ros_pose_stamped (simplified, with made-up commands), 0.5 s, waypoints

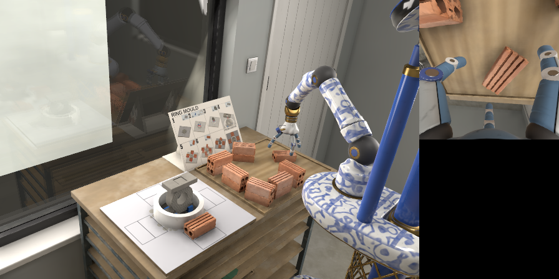R 499 -200 87, -14 10 -99, 80 -58 -17, 142, tips 0 -54 147, 81 47 141, -81 47 141. Base. Camera -385 1295 984, 62 -64 -46, -69 -72 7
pose: {position: {x: 0.4986, y: -0.2000, z: 0.0866}, orientation: {x: -0.887, y: -0.454, z: 0.039, w: 0.075}}
gripper: {position: 0.1421}
thumb: {thumb_x: 0.0000, thumb_y: -0.0539, thumb_z: 0.1466}
index: {index_x: 0.0810, index_y: 0.0465, index_z: 0.1409}
middle: {middle_x: -0.0809, middle_y: 0.0470, middle_z: 0.1411}
base: {forward: 0.0000, left: 0.0000, turn_left: 0.000}

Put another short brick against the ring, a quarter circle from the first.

pose: {position: {x: 0.4931, y: -0.1967, z: 0.0500}, orientation: {x: -0.885, y: -0.458, z: 0.044, w: 0.075}}
thumb: {thumb_x: 0.0000, thumb_y: -0.0538, thumb_z: 0.1467}
index: {index_x: 0.0810, index_y: 0.0466, index_z: 0.1408}
middle: {middle_x: -0.0808, middle_y: 0.0463, middle_z: 0.1409}
